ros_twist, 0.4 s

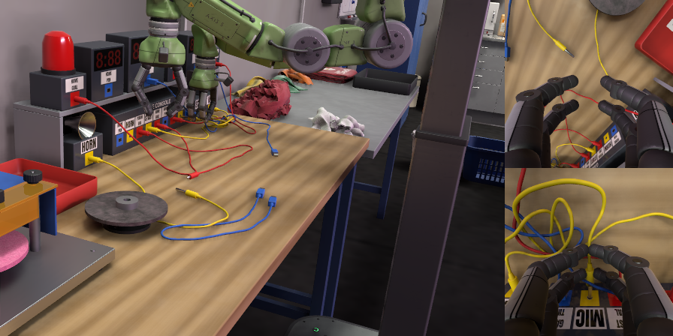R 570 -79 43, 2 0 -100, -3 100 -1, 0, tips 19 -7 145, 18 7 145, -18 12 146, -18 -10 146. L 438 399 180, 1 0 -100, 87 50 0, 27, tips 19 22 147, 18 -21 146, -18 -21 146, -18 21 146. Base. Camera -148 1423 461, 32 -89 -32, -93 -37 9

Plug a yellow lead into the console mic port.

right_twist: {linear: {x: 0.022, y: 0.000, z: -0.003}, angular: {x: 0.01, y: -0.04, z: 0.00}}
right_gripper: {position: 0.000}
right_thumb: {thumb_x: 0.000, thumb_y: 0.000, thumb_z: 0.000}
right_index: {index_x: 0.000, index_y: 0.000, index_z: 0.000}
right_middle: {middle_x: 0.000, middle_y: 0.000, middle_z: 0.000}
right_ring: {ring_x: 0.000, ring_y: 0.000, ring_z: 0.000}
left_twist: {linear: {x: 0.000, y: 0.000, z: 0.000}, angular: {x: 0.00, y: 0.00, z: 0.00}}
left_gripper: {position: 0.027}
left_thumb: {thumb_x: 0.000, thumb_y: 0.000, thumb_z: 0.000}
left_index: {index_x: 0.000, index_y: 0.000, index_z: 0.000}
left_middle: {middle_x: 0.000, middle_y: 0.000, middle_z: 0.000}
left_ring: {ring_x: 0.000, ring_y: 0.000, ring_z: 0.000}
cmd_vel: {linear: {x: 0.000, y: 0.000}, angular: {z: 0.000}}
